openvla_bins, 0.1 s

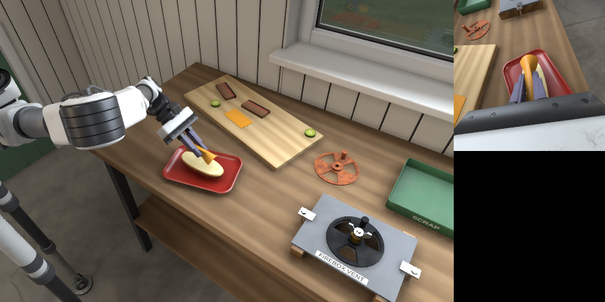R -77 -1 938, 65 75 14, -57 60 -56, 14. Base. Camera 746, -3 -70 -71

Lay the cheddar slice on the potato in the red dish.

128 128 128 128 128 128 33 128 128 128
